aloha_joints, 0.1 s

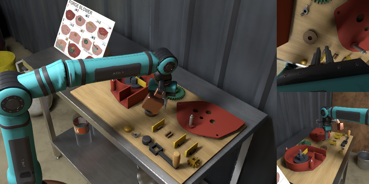R joints 10 0 96 0 83 123, 653 -104 93, 0 0 -100, 73 -68 0, 15. Base. Camera 47 -880 959, 42 66 -63, 84 -54 0
[0.175, 0.005, 1.677, 0.002, 1.453, 2.142, 0.14, 0.000, 0.000, 0.000]

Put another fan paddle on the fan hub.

[0.280, 0.011, 1.679, 0.003, 1.446, 2.289, 0.14, 0.000, 0.000, 0.000]
